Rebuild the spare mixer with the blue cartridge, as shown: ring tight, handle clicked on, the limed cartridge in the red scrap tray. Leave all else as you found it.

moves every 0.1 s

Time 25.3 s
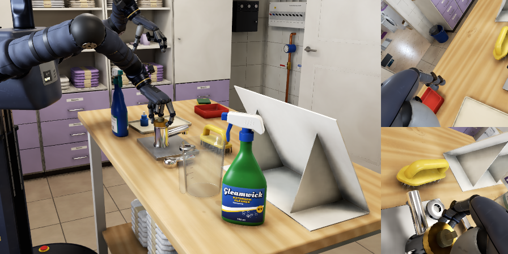C517 R476598590500600500591500458047t515516624i525577625m506578625r490541557l478541551e432516530 L460541653500600500400500507096t515512623i524395624m506394625r490460566l478461560e414522728

R509497478t500498500i500503500m500503500
R517497472t499499499i500504499m500504499
R525498476t499502500i500504500m500505500r500500502l501500501e495500488
R529499489501501500500t503508500m500502500r500500504l501499504e501501501
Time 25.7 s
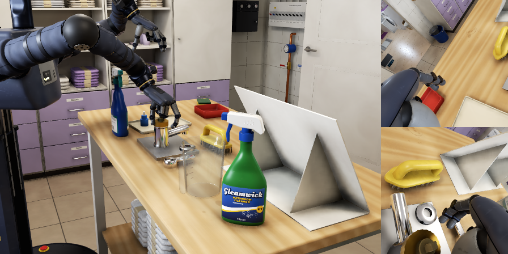C517 R482597581500600500592500462063t509504623i525581625m506581625r490540558l478540552e430516523 L460541653500600500400500507096t515512623i524395624m506394625r490460566l478461560e414522728

R529498506t508509501i499501500r500500503l500499503
R521499520t511510501r500501504
R508500529500501500500t513505501r500500504l500500502
R494501529t513498501r500501504 L499500503
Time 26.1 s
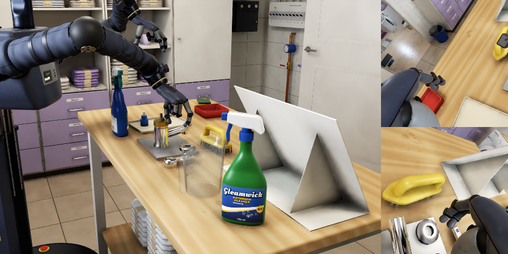C517 R491596586500600500592501461046t513521623i524582625m506582626r490541563l478539556e432518529 L461541653500600500400500507096t515512623i524395624m506394625r490460566l478461560e414522728

R481501521t508492501r500500502
R474501508500501500500t504489501r500500502l501500502 L498499499
R473502493t499488501e495492492
R480502481500501500500t494488501
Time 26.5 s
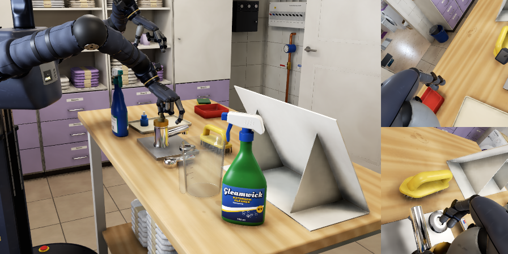C517 R482596592500600501592500460054t528514624i524582625m506582626r490541566l479539558e433516531 L460541654500600500400500507096t515512623i524395624m506394625r490460566l478461560e414522728

R490501472t493492501l500500501 L500499498
R504501471t491500500l500500501
R518501476499501500500t489508500
R527501487t488516500
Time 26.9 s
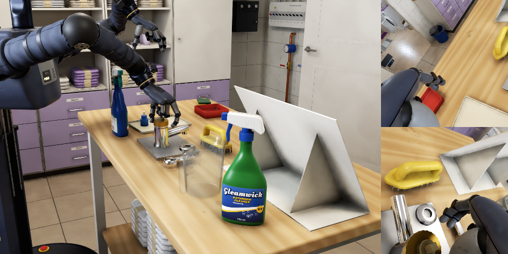C517 R481596582500600500592500460073t514495624i524582625m506582626r490541566l479539559e430516523 L460540653500600500400500507096t515512623i524395624m506394625r490460566l478461560e414522728

R531501503t497520500
R523501518t505517500e509503521
R510500528t511512501e509501525 L501501504
R494500529t514504501e507500522 L498500504
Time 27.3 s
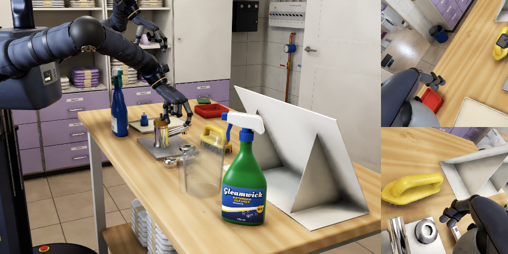C517 R491596584500600500591500460049t504519622i524582625m506582626r490541566l479539559e432517530 L461541653500600500400500507096t515512623i524395624m506394625r490460566l478461560e415522728

R481501522500502500500t512496502e503497514
R474501509t508489502
R472501493t502484502 L499499498
R479501481t495483502
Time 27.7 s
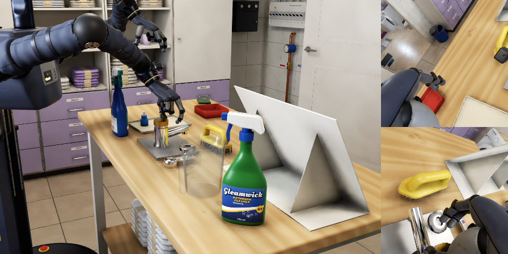C517 R482596592500600501591500459048t528520623i524582625m506582626r490541566l479539559e432516532 L460541654500600500400500507096t515512623i524395624m506394625r490460566l478461560e414522728

R489502471500501501500t492486501 L499499496
R503502468t488495501 L500500496
R518501474499501500500t489505501e495500487
R527501487t487514500e501501501
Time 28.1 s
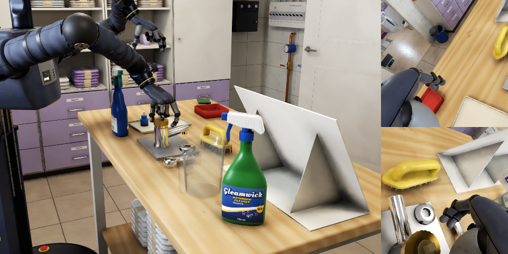C517 R480596583499600501591501458073t519494624i524582625m506582626r490541566l479539559e429516523 L460541653500600500400500507096t515512623i524395624m506394625r490460566l478461560e415522728

R530501504t496518500e506504512 L503501502
R523500519t504518500e509505520
R510500529t511512501e510504525
R494500529t514504501e507501521
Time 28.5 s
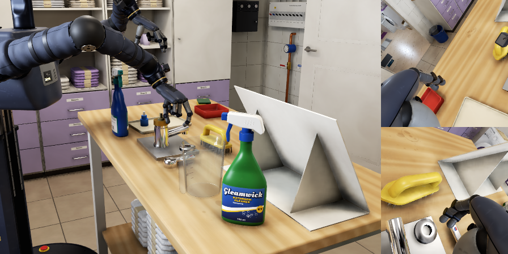C517 R491596586500600500591500458046t505522622i524582625m506582626r490541566l479539559e432517530 L461541653500600500400500507096t515512623i524395624m506394625r490460566l478461560e415522728

R481501522t512495502e503498513
R472502510500501500500t508488502e500497503
R467504496500502500500t502482503e496494492
R471505490t495483502
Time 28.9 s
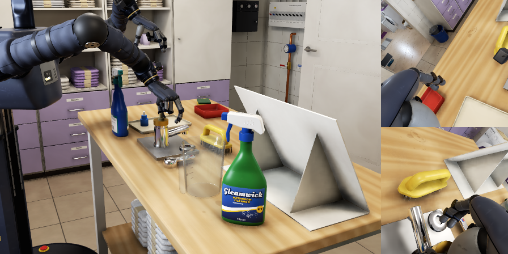C517 R481596592500600500590500457051t525516624i524582625m506582626r490541566l479539559e433515532 L460541654500600500400500507096t515512623i524395624m506394625r490460566l478461560e414522728

R482504492t491489501 L500500496
R492502498t493496500
Rt496502500
Rt498504500 L500500503
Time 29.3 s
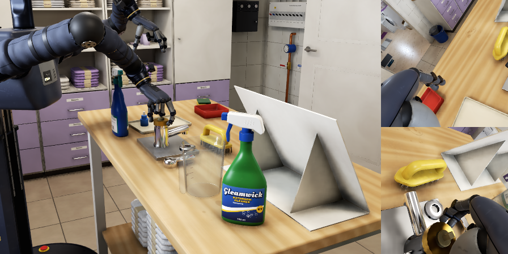C517 R476597590500600500590500456061t516507625i524582625m506582626r490541566l479539559e432515530 L461541653500600500400500507096t515512623i524395624m506394625r490460566l478461560e415522728

Ri500496500m500495500
Rt500504500i500495500
Ri500495500m500495500
R500500500t500503500i500495500m500499500
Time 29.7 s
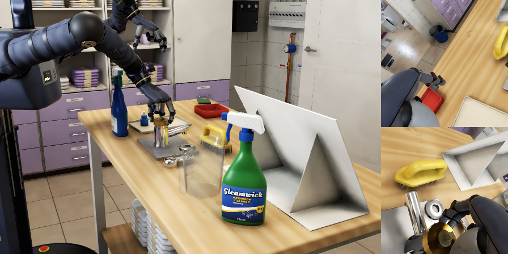C517 R476597590500600500590500456052t515512625i524579625m506578626r490541566l479539559e432515530 L460541653500600500400500507096t515512623i524395624m506394625r490460566l478461560e414522728

Rt500504500i500501500
Rt500499500i500499500m500499500
Rt501507499i499496500m500495499r500500499l500500499
Rt501515498i499490499m500490498r500500497l500500497
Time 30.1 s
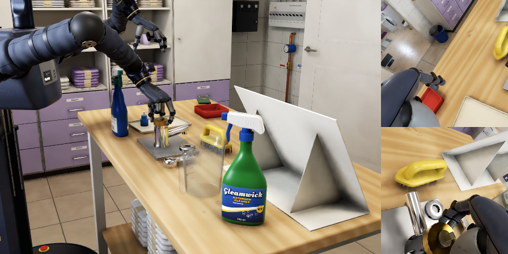C517 R476597590500600500590500456051t515513625i524578626m506578626r490541566l479539559e432515531 L460541654500600500400500507096t515512623i524395624m506394625r490460566l478461560e414522728

Rt501521496i499488498m500488497l501500497
R499498500r500500497
R499497501t501522496i499487498m500487497r500500497l501501498
Rl500500498
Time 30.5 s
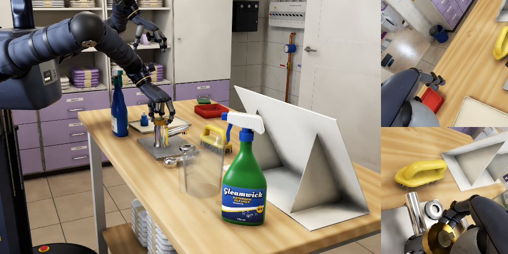C517 R476596590500600500590500456047t515515624i524577625m506577626r490540563l479539556e432514530 L461541654500600500400500507096t515512623i524395624m506394625r490460566l478461560e414522728

Rr500500497l500500498
Rr500500497l500500498
hold
R500498500t502522496r500501497l500501498
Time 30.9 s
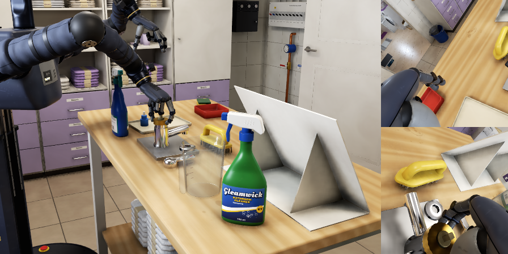C517 R476596590500600500590500456047t515515624i524577626m507577626r491540559l479540553e432514531 L461541653500600500400500507096t515512623i524395624m506394625r490460566l478461560e414522728

R499490500
R499481500 L500500499t500496501i500507501m500504500
R500474500r499501499l500501499 L501504492t500488501i500515501m500512500
R500470498e491483495 L503509483500501500500t500489501i500514501m500512500
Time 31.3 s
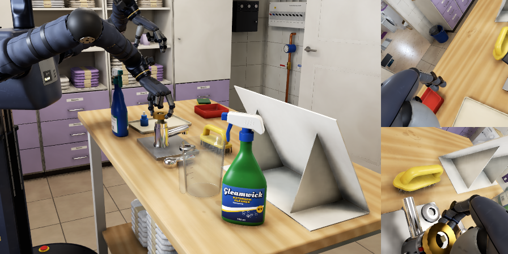C517 R476589590500600500590500456047t515515624i524576626m507576626r490541557l479541552e430511529 L461542652500600500400500507093t515508624i524402626m506398625r490460566l478461560e415522727

R499470491e488482490 L506515472500505500500t500487500i500511500m500512500
R497473482t502522496r500501499l500501499e486485481 L509520463500508500500t500488500i500511500m500512500
R494475470e481488470 L510523457500512500500t500487500i500511500m500512500
R492477459e475491462 L509524455500515500500t500487500i500511500m500512500
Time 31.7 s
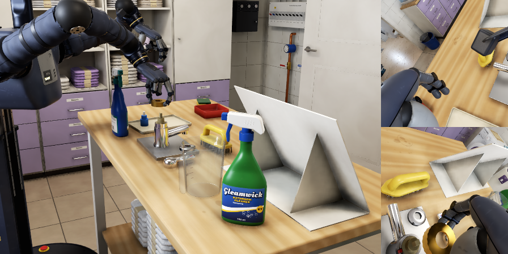C517 R475577583500600500590500456047t515514624i524576626m507576626r490542556l478542551e424504521 L465550638500600500402500519061t515492624i524417626m506414625r490460566l478461560e425523719

R490480454e471494459 L509524455500516500500t500488500i500505500m500512500
R490481455e470497460 L509524456500516499500i500505500m500505500
R491483459e471499465 L510524457499516499500t500498500i500504500m500505500
R492485464e473501470 L510524457499515500500t500502500i500501500m501500500
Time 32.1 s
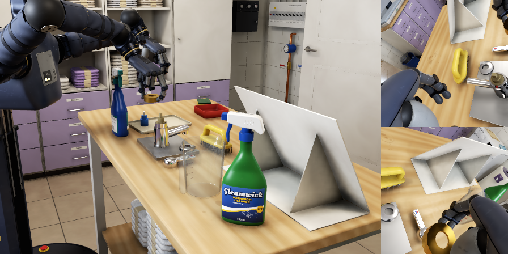C517 R471568563500600500590500456047t515514624i524576626m507576626r490543556l478542551e411503504 L469560618500600501409500542041t515481624i524425626m506424625r490460566l478461560e434527707

R494488470e477502476 L510524458499515500500t500491499i499506499m500507499r500499499l501499499
R495490476 L510525458499516499500t500498500i500501500m500502500l501500500
R496492483 L509526462499515499500t500490499i500506499m500505499l500500499
R498495489 L508526467500512500500t500503500i500498500m500498500l500500501
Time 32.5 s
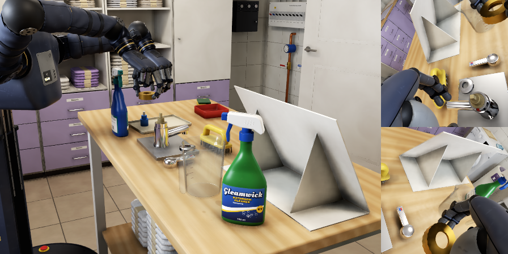C517 R469564552500600500590500456047t515514624i524576626m507576626r490543556l478542551e403504495 L474571600500600500421500562034t515477624i524428625m506428625r490459566l479461559e441534695

R499497494 L506527473500509500500r500500501
L505528479499506499500e505512485
L503526487499503499500e503512491
L501524494e502512496
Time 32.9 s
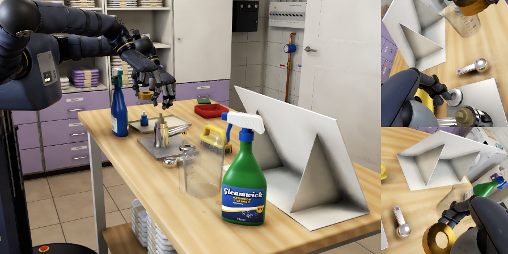C517 R469563550500600500590500456047t515514624i524576626m507576626r490543556l478542551e402505494 L476583590500600500428500569038t515480624i523427625m506427625r490459566l479461560e444540687

L500522499l500500499e500512499
L500519501500500500500
L500513500
L500509500
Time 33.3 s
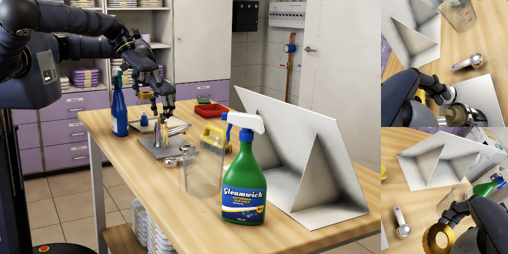C517 R469563551500600500590500456047t515514624i524576626m507576626r490543556l478542551e402504494 L476592590500600500428500569038t515480624i523427625m506426625r490459566l478461559e444544687

L500505500
hold
hold
hold
Lt500498500i500501500m500501500
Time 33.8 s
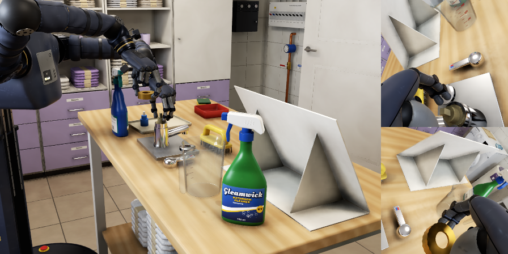C517 R469563551500600500590500456047t515514624i524576626m507576626r490543556l478542551e402504494 L476593590500600500428500569038t515480624i523427625m506427625r490459566l478461559e444545687

L500501500t500492499i500503499m500503499r500500498l500500499
L500503501t500496500i500504500m500504500r500501500l501500500
L500503501t500497500
Lt500498501i500502501m500503501r500500501l500500501
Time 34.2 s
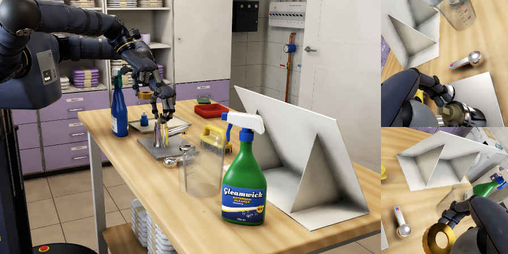C517 R469563551500600500590500456047t515514624i524576626m507576626r490543556l478542551e402504494 L476594590500600500428500569030t515475624i523430625m506430625r490460566l479461559e444546687

Li500504501m500504501
L499500500t500497500i500504500m500504500
Lt500496500i500506500m500505500
Lt500495500i500506500m500505500
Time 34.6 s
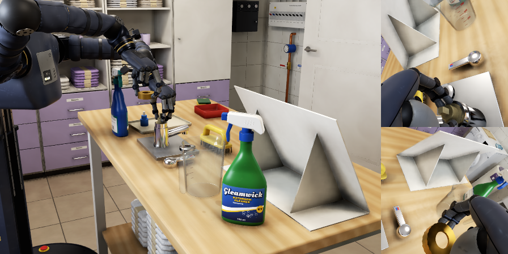C517 R469563551500600500590500456047t515514624i524576626m507576626r490543556l478542551e402504494 L476594590500600500428500569021t515471624i523435626m506435625r490460566l478461560e444546687

Li500505500m500505500
L500498500t500501500i500501500m500505500
L500492500t500493498i500504499m500503499r500500499l501500499
L500485500t501484495i499508497m500506497r500500497l501500497
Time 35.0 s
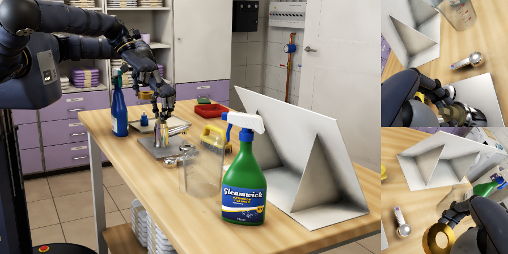C517 R469563551500600500590500456047t515514624i524576626m507576626r490543556l478542551e402504494 L476592590500600500428500569018t515471625i524438626m506438626r490460566l479461559e444545687

L499480500t501483495
L500477500t501484495m500506497r500500497
L502476504t502482494i499509497m500507496r500500497l501500497
L504478510t502481494i498510497m500508496r500500497
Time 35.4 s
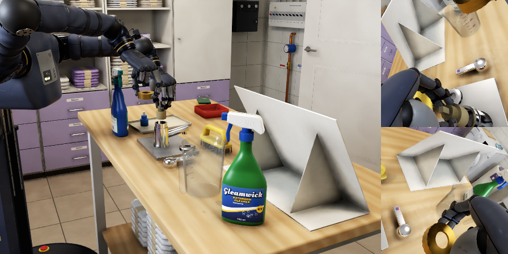C517 R469563551500600500590500456047t515514624i524576626m507576626r490543556l478542551e402504494 L477582591500600500428500569016t515469624i524438625m506438625r490460562l479461556e444541687

L508482520t502480493m499509496r500500497e495488516
L512489530500499500500r500500497l500500498
L517496540500498500500i498511496l500500498
L520503545500497500500r500499497l500500498
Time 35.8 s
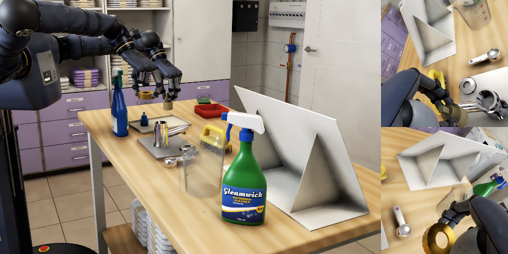C517 R469563551500600500590500456047t515514624i524576626m507576626r490543556l478542551e402505494 L483578606500600500426500568016t515469624i523438625m505438625r491460559l479461553e441538697

L521508548500496500500
L521509548500496500500
L520509548500496500500r499499499l500499499e484504529
L520510548500496500500e484503525
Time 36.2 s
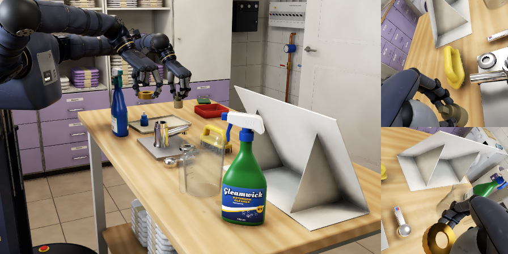C517 R469563551500600500590500456047t515514624i524576626m507576626r490543556l478542551e402505494 L491583627500600500422500563016t515469624i523438625m505438625r490459557l479460552e434541710

L521510548500496500500e484505523
L521510548500496500500r500499499l500499499e484506521
L521510548500495500500e485505518
L521510547500495500500e486504516
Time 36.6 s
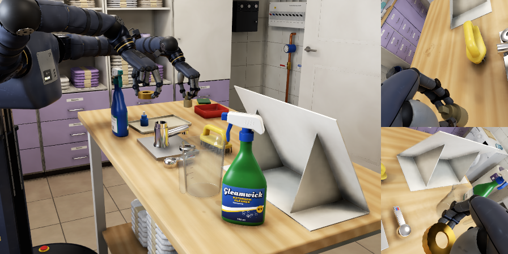C517 R469563551500600500590500456047t515514624i524576626m507576626r490543556l478542551e402504494 L500587648500600499418500558016t515469624i523438625m505438625r490458556l478459551e426544720

L520511548501496500500
L520510548501496500500
L521509548500496500500
Rt500522496m499488496 L521511548500496500500
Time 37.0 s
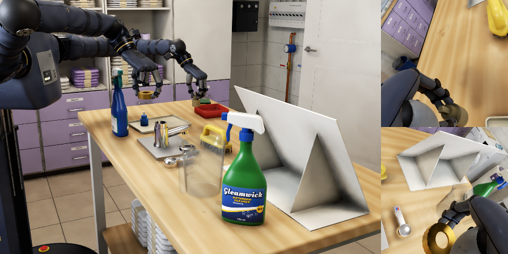C517 R469563551500600500590500456047t515514624i524576626m507576626r490543556l478542551e402504494 L509592669500600500415500553016t515469624i523438625m505438625r490458556l478459551e422546724

L521510548500495499500
L520510547500495499500
L520509546500496500500e501500499
L519509544501497500500
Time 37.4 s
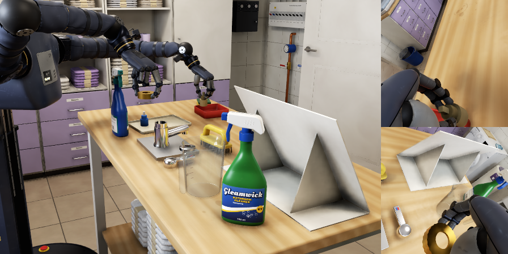C517 R469563551500600500590500456047t515514624i524576626m506576625r490543556l478542551e402504494 L518596690500600500412500547016t515469624i523438625m505438625r490458556l478459551e421548725

L518507539501498499500
L515507533
L512506528500499500500
L509505522
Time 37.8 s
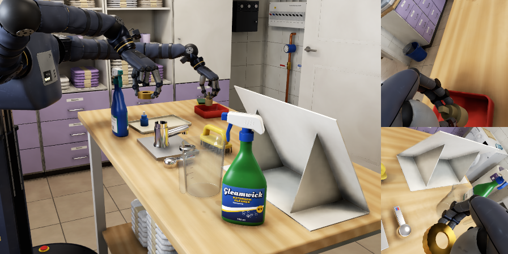C517 R469563551500600500590500456047t515514624i524576626m506576625r490543556l478542551e402505494 L523599703500600500411500546016t515469624i523438625m505438625r490458556l478459551e424550722

L507503516
L504502511
L502501506
hold
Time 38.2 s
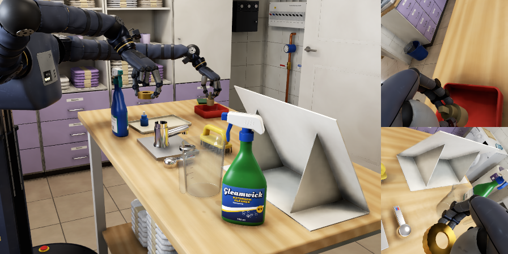C517 R469563551500600500590500456047t515514624i524576626m506576625r490543556l478542551e402505494 L525600709500600500411500545016t515469624i523438625m505438625r490458556l478459551e426550719

hold
hold
L500504500
L500510500
L500514500
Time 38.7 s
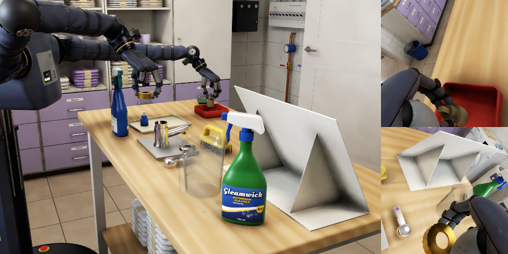C517 R469563551500600500590500456047t515514624i524576626m506576625r490543556l478542551e402505494 L525603708500600500411500545016t515469624i523438625m505438625r490458556l478459551e426551719

L500516500
L500515500
L499513500
L499509500
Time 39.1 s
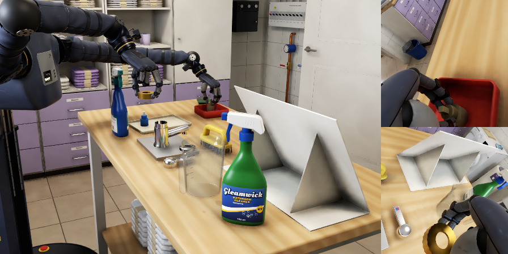C517 R469563551500600500590500456047t515514624i524576626m506576625r490543556l478542551e402505494 L525609709500600500411500545016t515469624i523438625m505438625r490458556l478459551e427554718

L500506500
L500503499
hold
hold
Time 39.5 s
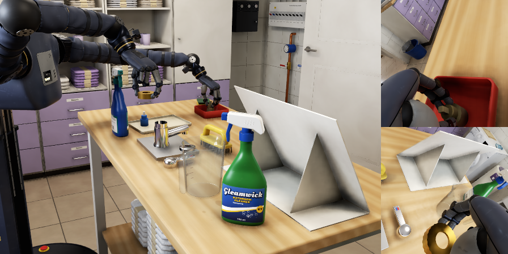C517 R469563551500600500590500456047t515514624i524576626m506576625r490543556l478542551e402505494 L525611708500600500411500545016t515469624i523438625m505438625r490458556l478459551e427555718

hold
Lt501490497i499506498m500504498
Lt500501500i500501500m500501500
Lt500502500i500499500m500498500
Lt500502500i500497500m500497500
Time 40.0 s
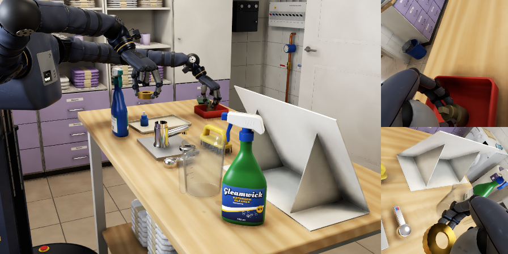C517 R469563551500600500590500456047t515514624i524576626m506576625r490543556l478542551e402505494 L525611708500600500411500545019t515471624i523437626m505437625r490458556l478459551e427555718

Lt500503500i500496500m500496500
Li500496500m500496500
Li500497500r500501501l500501501
Lt500502500i500498500m500498500r500503503l501502503
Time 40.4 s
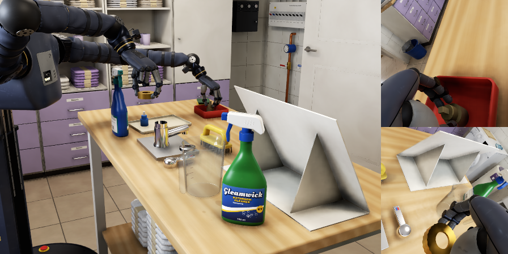C517 R469563551500600500590500456047t515514624i524576626m506576625r490543556l478542551e402505494 L525611708500600500411500545026t515474624i523432625m505433625r490458556l478459551e427555718

L500494500t500508500i500492500m501492500r500501506l500501505
L500485500t500509500i500492500m501491500r500501505l500501504
L499477500r500500504
L497473499l500500503e496485507
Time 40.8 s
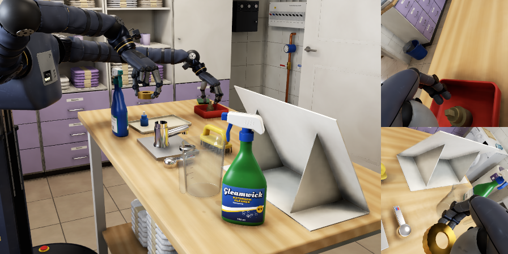C517 R469563551500600500590500456047t515514624i524576626m506576625r490543556l478542551e402505494 L525605708500600500411500545042t515481624i523425625m506424625r490460562l478461556e426553719

L492473495500501500500r500500502
L484476490500502500500r500500502
L475482485500505500500r500500502l501500502
L466486479500509500500r500500502
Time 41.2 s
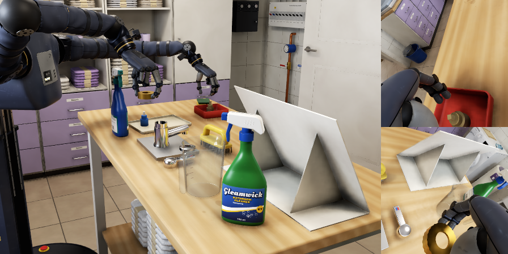C517 R469563551500600500590500456047t515514624i524576626m506576625r490543556l478542551e402504494 L521596705501600500412500547044t515483624i523424625m506423625r490460564l478461558e420548726

L460491474500511501500
L456495472499513501500
L455498471499515501500
L455499471500515500500e478496515
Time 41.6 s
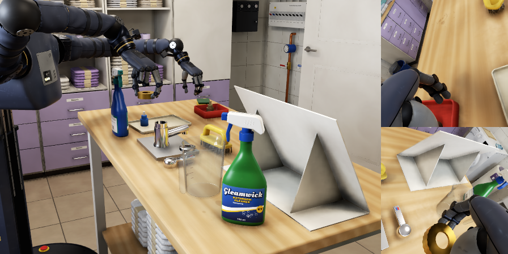C517 R469563551500600500590500456047t515514624i524576626m506576625r490543556l478542551e402504494 L501592692500600500424500564044t515483624i523424625m506423625r490460566l479461559e409548734

L456499471500515500500
L456499471499515501500
L455500470499515501500
L455499471499514501500
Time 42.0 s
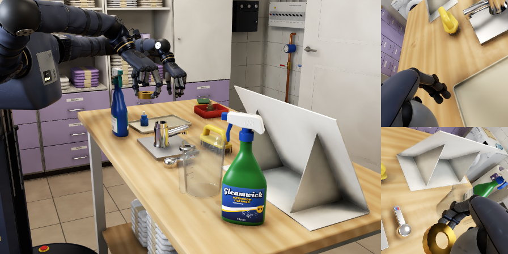C517 R469563551500600500590500456047t515514624i524576626m506576625r490543556l478542551e402504494 L481592679501600500440500580044t515483624i523424625m506423625r490460566l479461559e400546739

L457499472500514501500
L459501473500514501500
L462503475499512500500
L466505478499510500500
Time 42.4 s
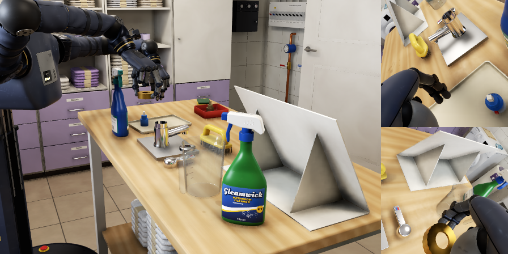C517 R469563551500600500590500456047t515514624i524576626m506576625r490543556l478542551e402504494 L464592667501600500457500590044t515483624i523424625m506423625r490460566l479461559e395546741

L471508482500507501500
L477512484500505501500
L483514488
L489516492499502500500
